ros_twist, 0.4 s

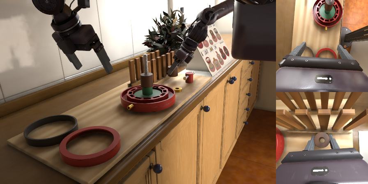R 482 -310 70, 57 5 -82, 9 -100 0, 47. L 478 205 217, 0 -46 -89, -100 -1 0, 110. Base. Camera 12 644 360, 55 -76 -35, -83 -56 -7

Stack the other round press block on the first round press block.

right_twist: {linear: {x: -0.017, y: 0.180, z: 0.155}, angular: {x: 0.01, y: 0.00, z: 0.00}}
right_gripper: {position: 0.038}
left_twist: {linear: {x: -0.001, y: 0.000, z: 0.000}, angular: {x: 0.00, y: 0.00, z: 0.00}}
left_gripper: {position: 0.110}
cmd_vel: {linear: {x: 0.000, y: 0.000}, angular: {z: 0.000}}
